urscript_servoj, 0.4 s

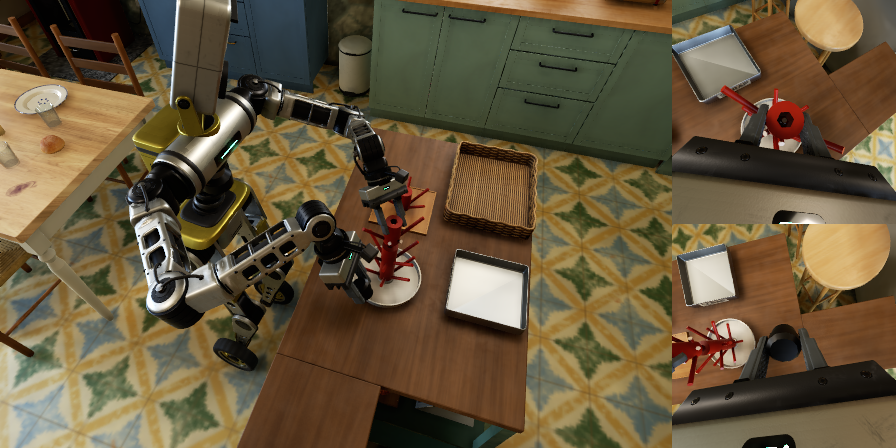R joints 98 45 -78 94 -104 89 -138, 557 -216 349, 45 0 -89, 10 -99 5, 40. L joints 66 25 -54 97 -125 79 20, 555 32 270, 50 -39 -78, -62 -79 0, 43. Torso joints 460. Base. Camera 687 -631 1119, -25 57 -78, 92 39 -2
servoj([1.7040, 0.7767, -1.3570, 1.6351, -1.8083, 1.5575, -2.4153]) # right
rq_move(161) # right
servoj([1.1523, 0.4322, -0.9468, 1.6973, -2.1793, 1.3856, 0.3575]) # left
rq_move(155) # left
set_torso([0.460])
set_base([0.000, 0.000, 0.0000])

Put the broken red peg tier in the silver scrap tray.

rq_move(181) # right
servoj([1.2908, 0.3976, -0.8974, 1.6582, -2.0891, 1.5015, 0.3612]) # left
rq_move(183) # left
set_base([0.000, 0.000, 0.0001])
